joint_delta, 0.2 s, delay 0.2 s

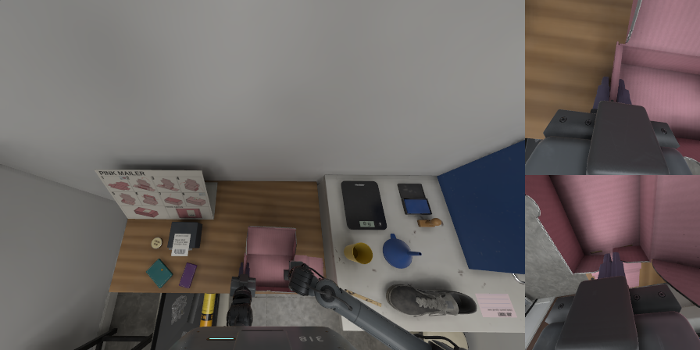R joints -20 35 -52 113 -8 -74 -20, 126 -126 863, 1 -1 -100, 100 -5 1, 3. L joints -51 -7 -24 92 26 1 -14, 142 76 831, 66 3 -75, -6 -99 -9, 15. Torso joints 641. Base. Head 0 69. Camera 216 -1 1748, 36 0 -93, 0 -100 0

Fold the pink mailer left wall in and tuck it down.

R497491507484492507497503 L515496484467550546488490 T499 B500500500 E500500
